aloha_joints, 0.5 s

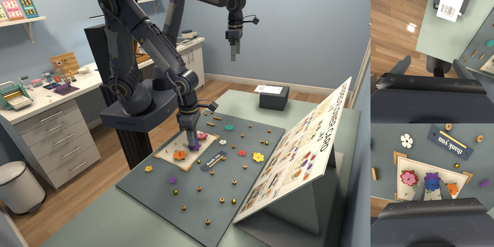R joints -5 25 -25 114 -14 38 -11, 397 -316 56, 0 0 -100, 8 -100 0, 35. L joints -22 24 -9 89 -17 73 19, 469 162 228, 0 0 -100, 0 -100 0, 110. Torso joints 503. Base. Camera 653 -888 522, -37 76 -53, 92 36 -13
[-0.386, 0.410, -0.160, 1.555, -0.289, 1.278, 0.334, 1.00, -0.096, 0.439, -0.444, 1.985, -0.243, 0.659, -0.197, 0.32, 0.503, 0.000, 0.000, 0.000]

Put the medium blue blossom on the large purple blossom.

[-0.387, 0.410, -0.161, 1.555, -0.290, 1.278, 0.334, 1.00, -0.075, 0.475, -0.435, 1.984, -0.236, 0.622, -0.211, 0.30, 0.503, 0.000, 0.000, 0.000]
